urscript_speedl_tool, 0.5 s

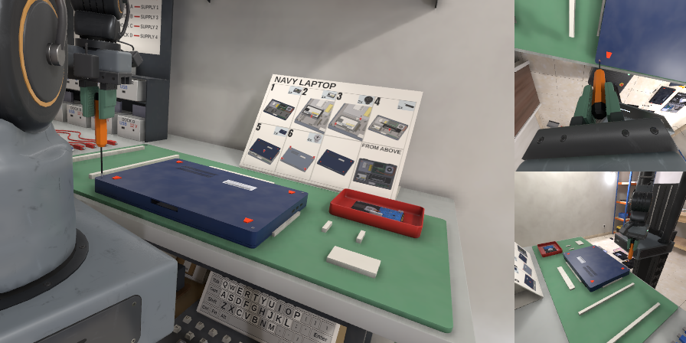R -272 93 616, 0 100 1, 100 0 -8, 18. Base. Camera 257, 3 27 96, 99 -12 0

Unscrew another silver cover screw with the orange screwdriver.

speedl(in_tool([0.000, 0.000, -0.010, 0.00, 0.00, 0.00]), a=5)
rq_move(232)
set_base([0.000, 0.000, 0.000])
